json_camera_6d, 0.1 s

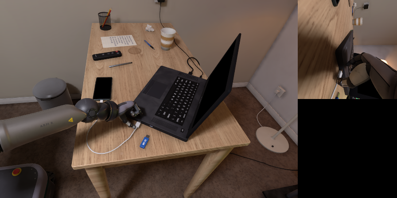R -43 77 627, 56 66 50, 44 -75 50, 28, tips 12 11 104, 11 67 105, 5 37 57, -8 35 50. Camera 522, 7 -71 -71
{"arm": {"position": [-0.043, 0.077, 0.627], "rotation": [-0.706, 0.059, 0.706, 0.438, -0.747, 0.500], "gripper": 0.028, "thumb": [0.012, 0.011, 0.104], "index": [0.011, 0.067, 0.105], "middle": [0.005, 0.037, 0.057], "ring": [-0.008, 0.035, 0.050]}}

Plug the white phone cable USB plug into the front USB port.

{"arm": {"position": [-0.045, 0.084, 0.636], "rotation": [-0.719, 0.062, 0.692, 0.437, -0.734, 0.520], "gripper": 0.011, "thumb": [0.014, 0.036, 0.099], "index": [0.015, 0.042, 0.099], "middle": [0.005, 0.037, 0.057], "ring": [-0.008, 0.036, 0.050]}}
